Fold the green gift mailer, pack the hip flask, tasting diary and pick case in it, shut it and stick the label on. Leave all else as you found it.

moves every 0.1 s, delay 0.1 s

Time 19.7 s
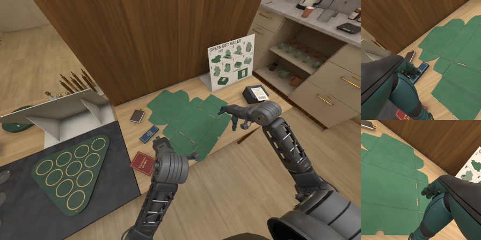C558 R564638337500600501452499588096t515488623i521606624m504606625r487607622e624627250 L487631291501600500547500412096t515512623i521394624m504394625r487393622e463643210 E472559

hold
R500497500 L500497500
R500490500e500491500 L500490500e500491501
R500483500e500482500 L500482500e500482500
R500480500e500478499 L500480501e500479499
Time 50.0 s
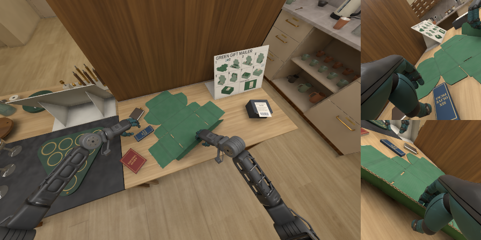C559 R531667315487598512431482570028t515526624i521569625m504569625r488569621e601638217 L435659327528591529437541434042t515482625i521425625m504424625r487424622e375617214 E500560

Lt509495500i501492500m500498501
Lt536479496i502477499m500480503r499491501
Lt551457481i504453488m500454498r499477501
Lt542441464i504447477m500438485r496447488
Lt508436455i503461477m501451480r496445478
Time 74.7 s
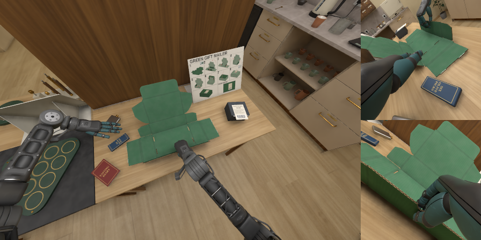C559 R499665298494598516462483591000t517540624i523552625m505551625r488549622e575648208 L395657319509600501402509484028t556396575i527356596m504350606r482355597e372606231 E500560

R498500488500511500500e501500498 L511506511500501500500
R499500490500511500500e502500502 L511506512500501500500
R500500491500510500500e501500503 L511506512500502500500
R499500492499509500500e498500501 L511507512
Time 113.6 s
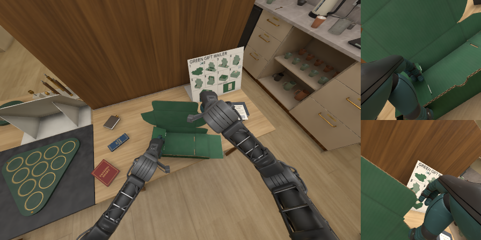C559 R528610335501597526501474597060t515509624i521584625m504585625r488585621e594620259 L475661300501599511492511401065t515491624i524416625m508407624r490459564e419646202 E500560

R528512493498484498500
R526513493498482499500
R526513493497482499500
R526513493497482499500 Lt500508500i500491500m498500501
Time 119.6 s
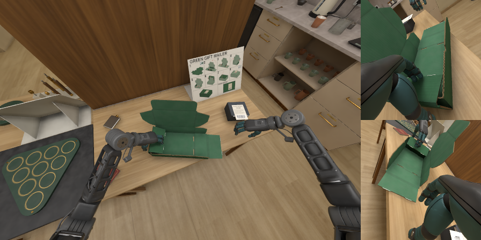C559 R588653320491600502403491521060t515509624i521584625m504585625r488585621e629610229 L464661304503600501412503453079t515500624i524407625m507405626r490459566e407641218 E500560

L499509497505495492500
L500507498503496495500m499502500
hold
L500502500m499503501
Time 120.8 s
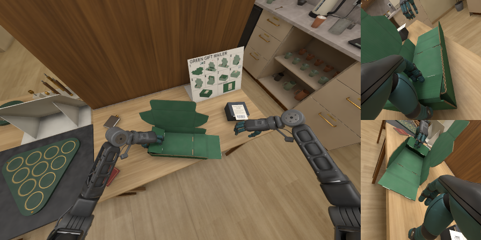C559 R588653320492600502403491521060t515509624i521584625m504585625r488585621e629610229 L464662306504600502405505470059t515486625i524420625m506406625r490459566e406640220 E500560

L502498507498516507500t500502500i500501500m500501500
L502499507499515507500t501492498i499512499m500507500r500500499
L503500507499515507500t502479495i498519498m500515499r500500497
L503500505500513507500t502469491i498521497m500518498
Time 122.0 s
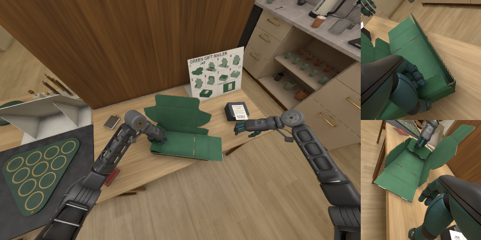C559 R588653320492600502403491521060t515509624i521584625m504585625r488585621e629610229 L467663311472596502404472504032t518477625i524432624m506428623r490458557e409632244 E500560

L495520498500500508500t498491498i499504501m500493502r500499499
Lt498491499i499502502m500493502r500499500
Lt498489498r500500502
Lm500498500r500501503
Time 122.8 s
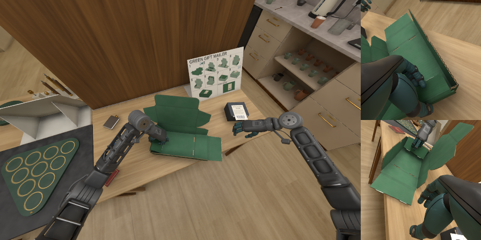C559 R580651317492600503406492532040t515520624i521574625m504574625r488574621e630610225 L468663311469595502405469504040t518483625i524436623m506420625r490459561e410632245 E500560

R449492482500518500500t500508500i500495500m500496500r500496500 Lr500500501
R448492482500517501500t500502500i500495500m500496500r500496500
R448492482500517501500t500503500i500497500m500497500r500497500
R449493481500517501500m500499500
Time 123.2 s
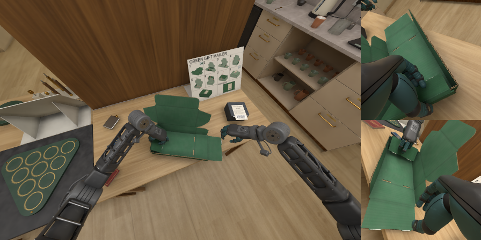C559 R561648311493600505415492552028t515526624i521567625m504568625r488568621e631610221 L468663311469595502405469504040t518483625i524436623m506420625r490459562e410632245 E500560

R449493481500518500500t501513497i499493498m500497499
R449493482500518500500t500504499i499497499m500499500
R449493483500518500500t501511497i499493498m500496499e468534509
R452494484500518500500t500498501i500502501m500501501e463536510
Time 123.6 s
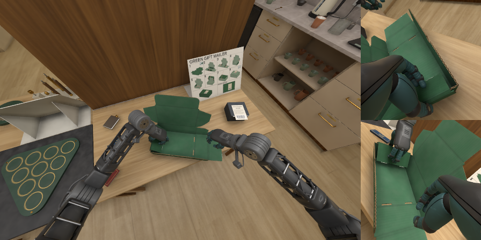C559 R539645303495600506432492573016t515533623i521562624m504566625r488566621e625618222 L468663311469595502405469504040t518483625i524436623m506420625r490459562e410632245 E500560

R456496487501518500500t500494502i501504502m500500501e460533510
R463501490501518500500t499492502e460530507
R468504492500518500500i500502500
R470505493500518500500
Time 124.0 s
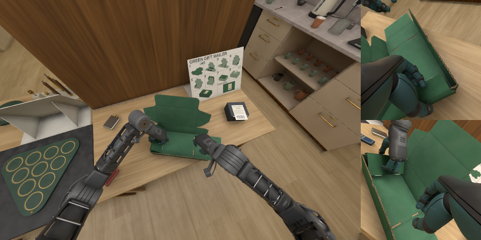C559 R521645297496600508457492590022t515529624i521565626m504565626r488566621e603635226 L468663311469595502405469504040t518483625i524436623m506420625r490459562e410632245 E500560

R469505493500518500500
R469505493500518500500
R469505493500518500500
R470506493500518499500
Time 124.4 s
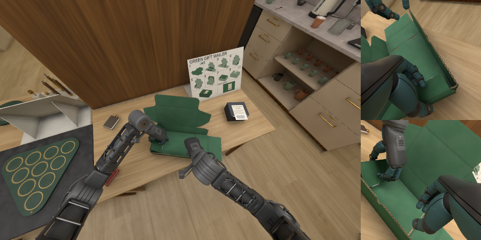C559 R508647295498600508484492598022t515528624i521565625m504565626r488566621e585642228 L468664311469595502405469504040t518483625i524436623m506420625r490459562e410632245 E500560

R469507493501518499500
R469512492501516500500
R470518493500514500500
R481524497500509500500
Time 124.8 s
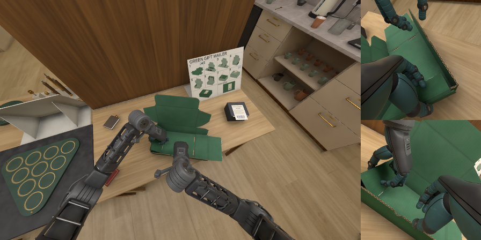C559 R496652292501600509508491599022t515528624i521565625m504565626r488566621e568646227 L468663311469595502405469504040t518483625i524436623m506420625r490459562e410632245 E500560

R491526501e499501496
R498527502e507501497
R500525503e507501496
R499516501e504500497
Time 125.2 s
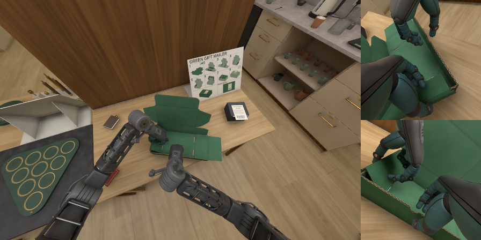C559 R494663293501600509511491599022t515528624i521565625m504565626r488566621e568646225 L467663311469595502405469504040t518483625i524435623m506420625r490459562e410632245 E500560

R499506500
hold
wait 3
R498500498
R497500498
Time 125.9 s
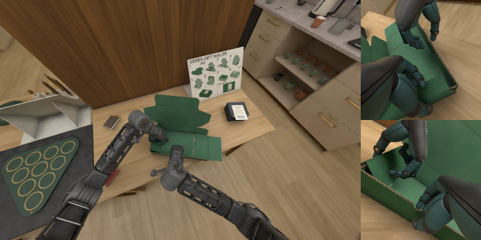C559 R494665294501600509511491599022t515528624i521565625m504565626r488566621e569646225 L467664311469595502405469504040t518483625i524436623m506420625r490459562e410632245 E500560

hold
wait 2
Rt500505500i500496500m500494499r500496500
hold
Rt500505500i500496500m500495500r500496500
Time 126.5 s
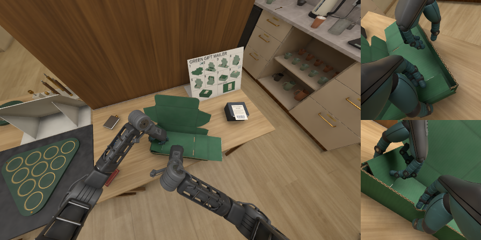C559 R494664293501600509511491599020t515529624i521564625m504564625r488565621e569646225 L467664311469595502405469504040t518483625i524436623m506420625r490459562e410632245 E500560

Rt500504500i500496500m500496500r500496500
Rt500504500i500496500m500496500r499496500
Rt500504500i500496500m500495500r500496500
Rt500504500i500496500m500495500r500496500
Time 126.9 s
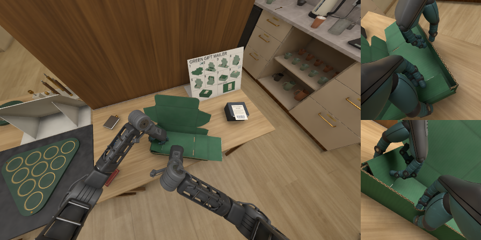C559 R494664293501600509511491599007t515536624i521558625m504556625r487559621e569646225 L467664311469595502405469504040t518483625i524436623m506420625r490459562e410632245 E500560

Rt500504500i500496500m500495500r500496500
Rt500499500i500495500r500496500
Ri500495500m501500500r500496500
Rt501513496i500495498m501497498r500494500
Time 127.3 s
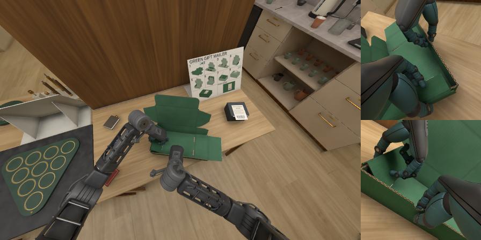C559 R493664293501600509511491599002t515537625i521554625m504553626r488555621e569646225 L467664311469595502405469504040t518483625i524436623m506420625r490459562e410632245 E500560

Rt503526490i499489494m501493496
Rt504534483i499484491m500490495r501495498
Rt504532484r501493497
R499501500500501500500m501490495
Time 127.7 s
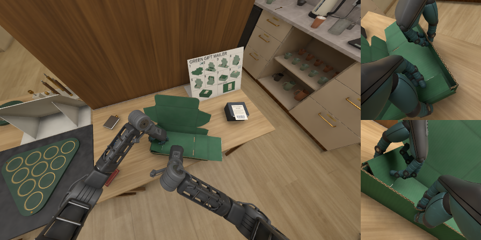C559 R493665293501600509511491599000t515539624i518552624m503552625r487552622e569646225 L467663311469595502405469504040t518483625i524435623m506420625r490459562e410632245 E500560

Rr501494497
Rt505532484r502493497 L491516499
R499501499 L492515499500500504500
L493513499500500503500
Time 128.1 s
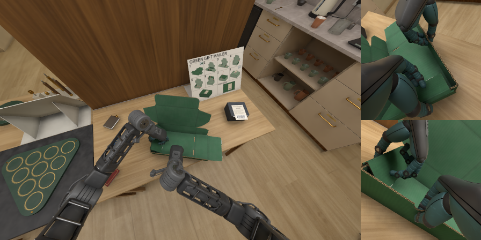C559 R493665293501600509511491599000t515539624i517551624m505552625r487551622e569646225 L467663311469595502405469504040t517483625i524435623m506420625r490459562e410632245 E500560

L494511499
R499502499 L496509499501500503500
R499503499 L497507499501500502500
R499505499 L498506499
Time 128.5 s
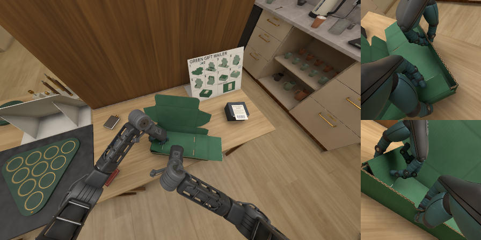C559 R494664293501600509511491599000t515539624i517551624m505552625r488551622e569646225 L468663311469595501405469505040t517483625i524435624m506420625r490459562e410632245 E500560

R499507499 L499504500
L500503500501500502500
R499507499
hold
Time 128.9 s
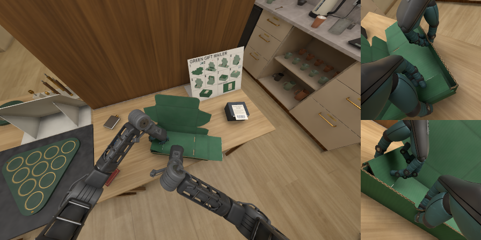C559 R493665294501600509511490599000t514539624i517551624m505551625r488551622e569646225 L468663311469595501405469504039t517482625i524435625m506420625r490459562e410632245 E500560

hold
R499508499 L499503500t498489498i500499500r500500501
R500509499 L498503500t498495499i500494501m500501500r500501502
R500510499 L498503500500500501500t498501500i500489501r500501503
R500511500r500495498 L498503500t498503500i500488501r500501503
R500511501 Li500491500r500500502
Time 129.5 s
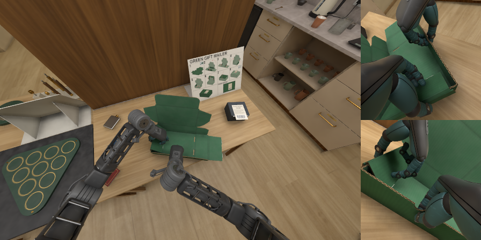C559 R493665294501600510511490599000t514539624i517551624m505551625r488551622e569646225 L467663311469595501405469504045t516483625i524425625m506421625r490460565e410632245 E500560

R500511502 Lt499502500i500495500
R500511503 Li500499500m500500501
R500511503 Li500501500
R501511503
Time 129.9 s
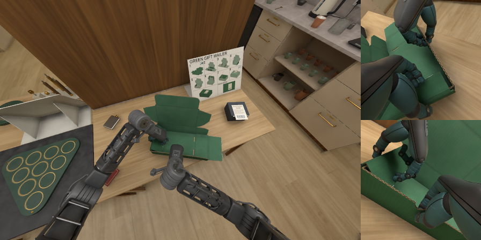C559 R493665295501600510511490599000t514539624i517551624m505551625r487551622e569646226 L467664311469595502405469504049t515485625i524421625m506421625r490460566e410632245 E500560

R500511502 Lm500501500
hold
hold
hold
R500511499 L499502501500504502500t500494500i500505500
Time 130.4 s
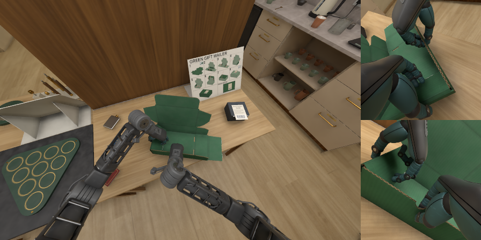C559 R493665296501600509511491599000t514540624i517551624m505552625r487552622e568646226 L467664312469595502405469504049t515485625i524421625m506421625r490460566e410632245 E500560

R500511498 L500504503500507504500
L499506504500505504500i500505500m500499500
L499507503500502503500t500498499i500501500m500501500
L498508502t500492498i499503499m500504499r500500499
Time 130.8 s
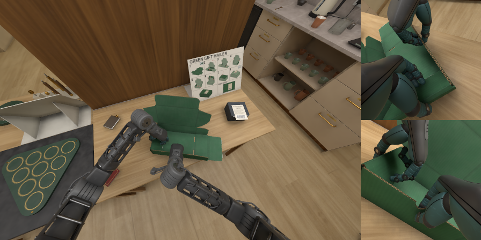C559 R494665296501600510511490599000t514540624i517551624m505552625r487552622e569646226 L467665313465594504407465511044t515482625i524425625m506422625r490460566e411631247 E500560

L496510502r500500498e502503497
L495511502i499503500
L495511503r500500498
L494512503
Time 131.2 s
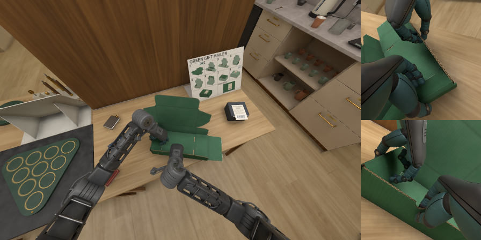C559 R493665296501600510511490599000t514540624i517551624m505552625r487552622e569646226 L467667314465594504407465511042t516481624i524425625m507424624r490460564e412632247 E500560

L493512503
L493511502
hold
L493510501
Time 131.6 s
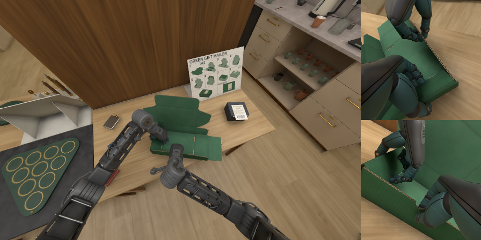C559 R493665296501600510511490599000t514540624i517551624m505552625r487552622e568646226 L467668314467594504407466512042t516481624i524424625m507423624r490460563e412632247 E500560

hold
L494509500t499493500m499502501
L498506499t499497500i499501500m499500501
L502501497t499503501i500497500m499497502r500500502
L504496494501500502500t499506500i500494500m500494501r500500503
L503491492500500500500t499506500i500493500m500494501
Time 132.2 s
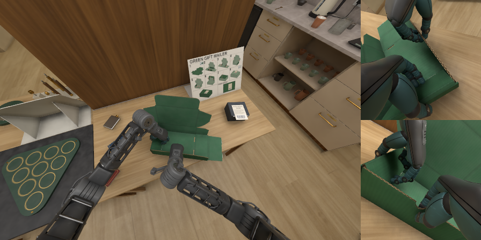C559 R494665296501600510511490599000t514540624i517551624m505552625r487552622e569646226 L468667313466594504407465511050t515486625i524421625m506420625r490460565e412632247 E500560

L500486490500500499500t500504500i500494500
L496484491500500499500t500503500i500497500m500498501
L492484491500500499500i500499500
L489485491499500498500t500499500i500501500
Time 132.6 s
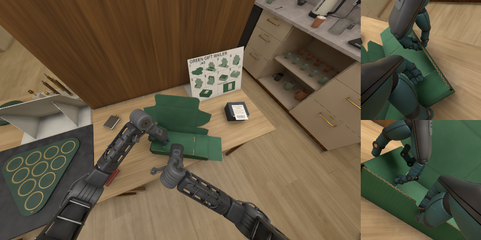C559 R493665296501600510511490599000t514540624i517551624m505552625r487552622e569646226 L467660310468594505406467511060t515491624i524416625m506415626r490460566e410632245 E500560

L488487493499499498500m500501500
L488490494499499498500e487496496
L489492495500500498500m500502500e484493498
L491495497500500498500e486493499
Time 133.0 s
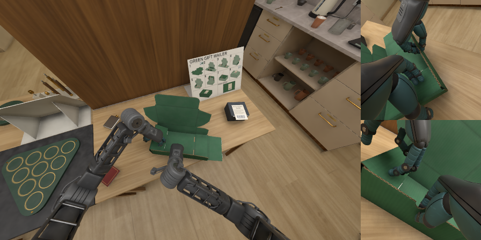C559 R493665296501600510511490599000t514540624i517551624m505552625r487552622e569646226 L463656307471596504405470511059t515490624i524417625m506415626r490460566e406631244 E500560

L495497498m500502499
hold
hold
hold
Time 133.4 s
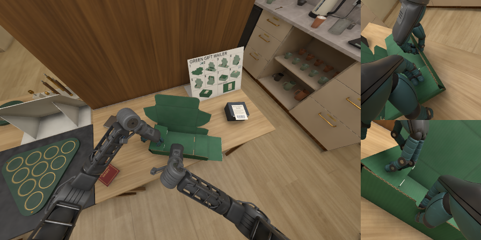C559 R493665296501600510511490599000t514540624i517551624m505552625r487552622e569646226 L462654307472596504405472511057t515490624i524417625m506418625r490460566e402629243 E500560

hold
hold
L499502499
Li500501500
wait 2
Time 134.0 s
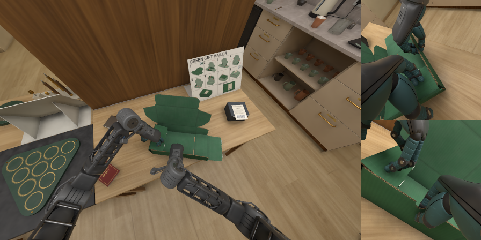C559 R493665296501600510511490599000t514540624i517551624m505552625r487552622e569646226 L462655307472596504405472511057t515489624i524417625m506418625r490460566e402629243 E500560

R499505498t503517494i502492497m500495498r501497499
R499500499t500501500i500499500m500499500r500499500
R499500500t500498500i499502500m500502500r500502500
R499497500t500496500i499504500m500504500r500504500
R501486499t501491499i499511500m500511500r500514499
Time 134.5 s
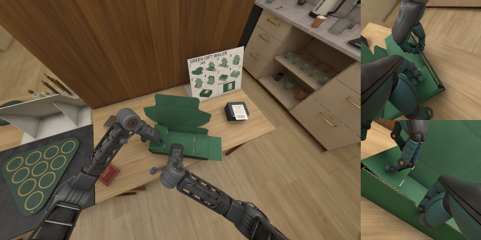C559 R493664295501600509511491599000t514537625i517552624m505553626r486553623e568646226 L461654307472596503405472511057t515489624i524417625m506418625r490460566e402629243 E500560

R503473498t501477499i499521501m500522501r500521499
R504465499t501467498i501523501m500525501r501524500e496497511
R505462502501500500500t501478500i501519501m500516500r501516500e495496515 L500502499500499500500
R507457507502500500500t500493500i503512500m500510499r501511500e493494518 L500502497500493500500
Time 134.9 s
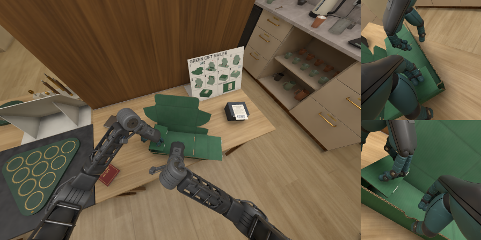C559 R495652295501600509512491599052t515510624i517575625m505577626r487577622e566645230 L461655307472596503405472511057t515489624i524417625m506418625r490460566e402629243 E500560

R508452511503500499500 L501502496500486500500
R509450513503500499500t500503500i503503500 L501502495500482500500m500499501
R509450514503500499500 L501501495500481500500i500499500
R507450515504500499500 L501502495499481501500
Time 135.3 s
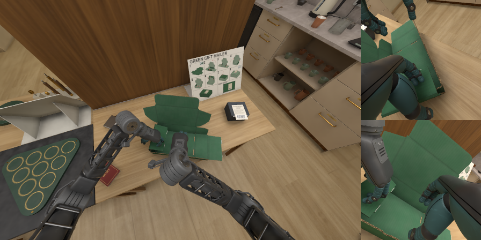C559 R498634299501599513512487598060t515509624i520584625m505584625r488584622e563642238 L462655305472596499404472494057t515489624i524418625m506418625r490460566e402631240 E500560

R504451517505500500500e478487524 L502502495499482501500
R500454523505500500500e471486520 L502502495500482500500
R495457527504500499500e470482522 L502503495500481500500
R492457529505500499500 L502503496499481500500
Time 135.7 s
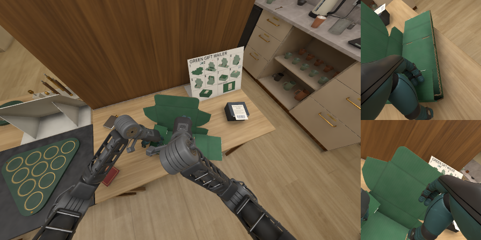C559 R500612307502598519512481597060t515509624i521584625m505584625r488584622e553636248 L463655303474596491409472468057t515489624i524417625m506417625r490460566e402633236 E500560

R494460531505500499500e486474530 L503502497499481500500
R498477539504500499500e505474532 L503502496500481501500
R502494548e523475532 L503502496500482501500
R505503552e530474530 L504503496500482500500
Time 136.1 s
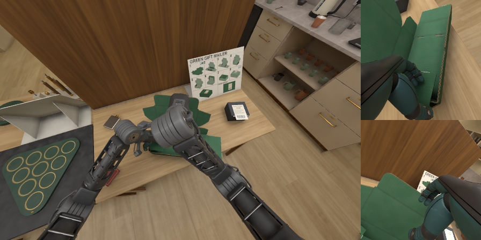C559 R498597325504597525511474596060t515509624i521584625m505584625r488584622e550622264 L465655301478596483424472441057t515489624i524417625m506417625r490460566e405636231 E500560

R505506550e529474526 L504503496501481499500m501500501
R503517534500500501500e521488512 L503503496502482498500
R501527514 L503503496503483497500
R499532495 L502504495505483496500
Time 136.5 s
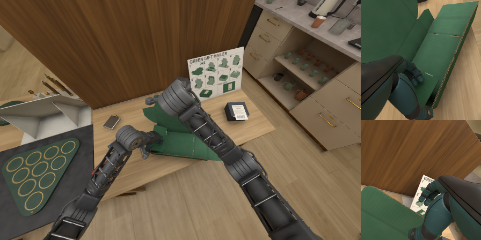C559 R499600342504597525511474596060t515509624i521584625m505584625r488584622e558616271 L466655300484597481440475424057t515489624i524417625m507417626r490460566e407639227 E500560

R498529486 L502505494507484496500
R499517489 L502506495509486495500m499500500
L502506496511487495500
L502506496512487496500
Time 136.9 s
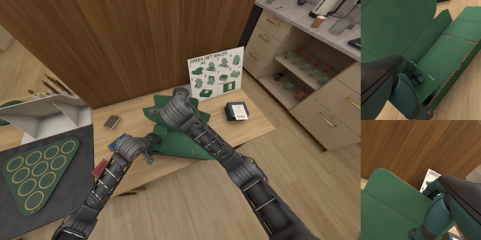C559 R499610339503597526511474596060t515509624i521584625m505584625r488584622e561622266 L468657299495599489458488410058t515489624i524417625m507416626r490460566e408641218 E500560

L503506496513488496500
L503506496513489496500
L502506497513489497500
L502506498512491497500
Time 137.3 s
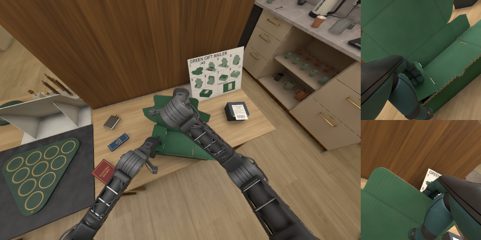C559 R499610339503597526511474596060t515509624i521584625m505584625r488584622e561622266 L469658298502600508475508404057t515489624i524417625m506417625r490460566e409643204 E500560

L502505498511494498500m499501500
L501503498507497499500
hold
Lm500502500
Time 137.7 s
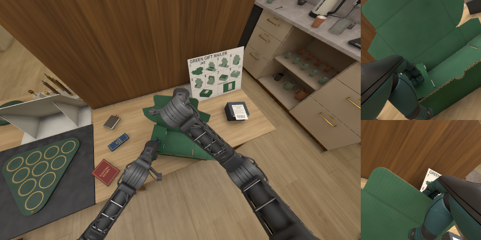C559 R499610339503597525511474596060t515509624i521584625m505584625r488584622e561622266 L470660298504597523485523404058t515489624i524417625m506416625r490460566e411643194 E500560

hold
L500501500
hold
R501501500
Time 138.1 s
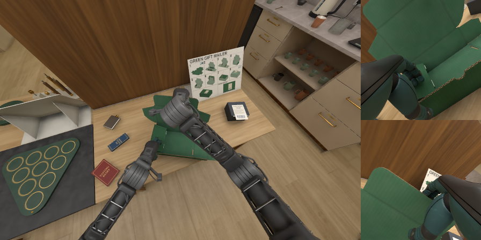C559 R499610339503597526511474596060t515509624i521584625m505584625r488584622e561622266 L470660298504597524485524404057t515489624i524417625m506417625r490460566e411643193 E500560

hold
hold
hold
R499499497 L500501501t500495500i500505500m500506500
R498499493 L500501502500499500500m500505500
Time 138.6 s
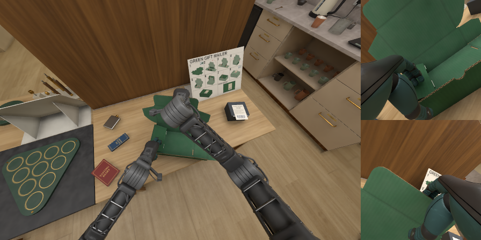C559 R499611339503597526511474596060t515509624i521584625m505584625r488584622e561622266 L470660298504597524485524404057t515489624i524417625m506417625r490460566e411643193 E500560

R498499491 L500502502t500495500i500505500m500505500
R498499491 L501502502t500496500i500505500m500505500
R497499491 L501502502t500496500m500505500
R497499491 L500502503500500500500t500501500i500500501m500502500
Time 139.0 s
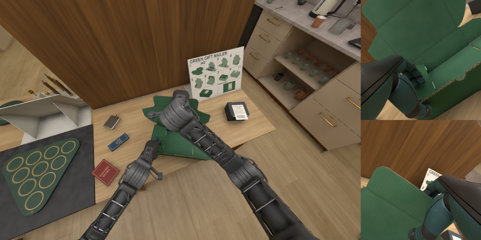C559 R498610335503597526511474596060t515509624i521584625m505584625r488584622e561623265 L471660299503597524486524404046t515484624i524424625m506422625r490460566e412643194 E500560

R497498491 L500502502501500500500t501488498i499504499m500505498r500500499
R497498492 L500502502t502476495i499511498m500510497r500500497
R498499495 Lt502470492i499514496m499513496
L500501501t502484496i500507499m499507499r500500497
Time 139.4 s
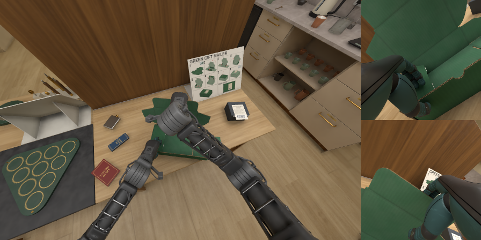C559 R497609332503597526511474596060t515509624i521584625m505584625r488584622e560623265 L471661300503597525486525404032t515475623i523430625m507427624r490460565e412643194 E500560

Lt500495499i500504500m500505500r500500497
Lt499508504i501499502m500500502r500500497
Lt499511504i501498501m500498502r500500497
Lt499514503i501491501m500493502
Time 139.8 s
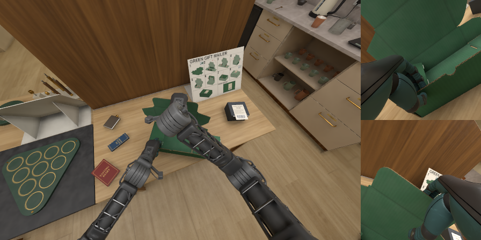C559 R497609331503597526511474596060t515509624i521584625m505584625r488584622e560623265 L471661300503597525486525404012t516464622i523437624m506435623r490460561e412643194 E500560

Lt499514502i500490501m501490503r500500506
Lt500510501i500492501m501489503r500501506
Lm500491502r500500505
Lt500501500i500501500m500495501
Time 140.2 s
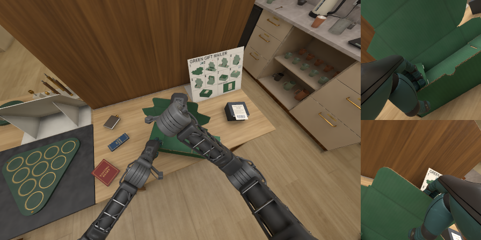C559 R497609331503597526511474596060t515509624i521584625m505584625r488584622e560623265 L471661300503597525486525404036t515478624i524427625m507427625r490460564e412643194 E500560

Lt500512500i500489500m500485500
L500500501499500500500t500517500i500483500m500478499
L500499501497501500500m499478498
L499499501497501500500t500508500m499486498
